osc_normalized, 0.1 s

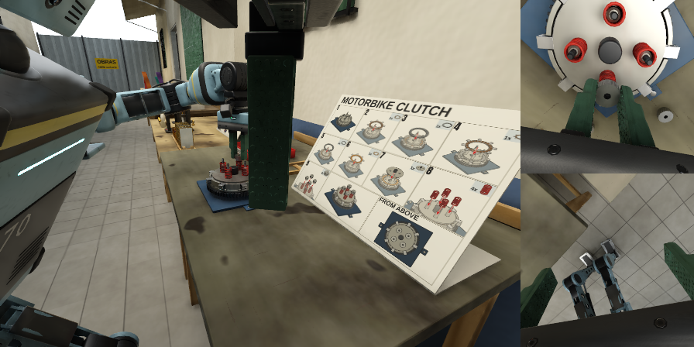R 398 -338 253, 0 0 -100, -35 -94 0, 110. L 477 273 100, -1 0 -100, -75 66 1, 22. Base. Camera 389 -398 307, 21 91 -36, 98 -22 1

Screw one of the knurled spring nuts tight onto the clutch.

[0.000, 0.000, 0.000, 0.000, 0.000, 0.000, -1.00, 0.000, 0.000, 0.000, 0.000, -0.001, -0.332, 0.81, 0.000, 0.000, 0.000]
